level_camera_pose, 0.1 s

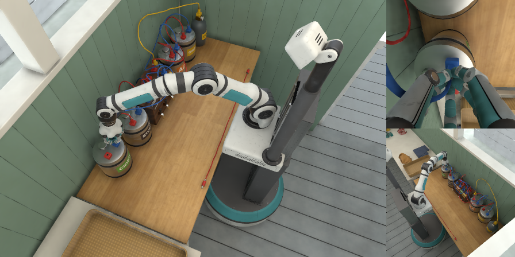R -381 1148 633, -11 99 -2, 17 0 -98, 6, tips 0 -9 148, 12 -4 149, 3 9 145, -9 11 149, -11 -3 148. Base. Camera 1395, 0 86 51, 100 0 0
R405787408489599498517500402006t500500500i500500500m500500500r500500500l500500500 B500500500

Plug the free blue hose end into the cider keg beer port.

R405788408490599498517500402004t500498497i497501499m505498503r503497499l503500498
